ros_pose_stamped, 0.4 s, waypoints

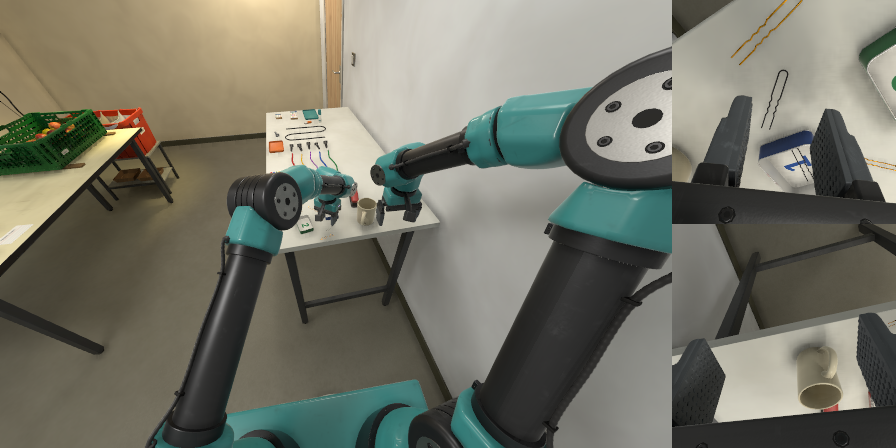R 527 -270 216, 0 0 -100, 0 100 0, 94. L 723 -78 54, 0 0 -100, 58 82 0, 44. Camera 51 -12 685, 71 -10 -70, -15 -99 0
right_pose: {position: {x: 0.5268, y: -0.2698, z: 0.2160}, orientation: {x: 0.000, y: -1.000, z: 0.000, w: 0.000}}
right_gripper: {position: 0.0940}
left_pose: {position: {x: 0.7235, y: -0.0783, z: 0.0544}, orientation: {x: 0.302, y: 0.953, z: 0.001, w: 0.001}}
left_gripper: {position: 0.0437}

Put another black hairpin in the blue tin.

right_pose: {position: {x: 0.5268, y: -0.2697, z: 0.2160}, orientation: {x: 0.000, y: -1.000, z: 0.000, w: 0.000}}
left_pose: {position: {x: 0.7110, y: -0.0744, z: 0.0544}, orientation: {x: 0.339, y: 0.941, z: 0.000, w: -0.004}}
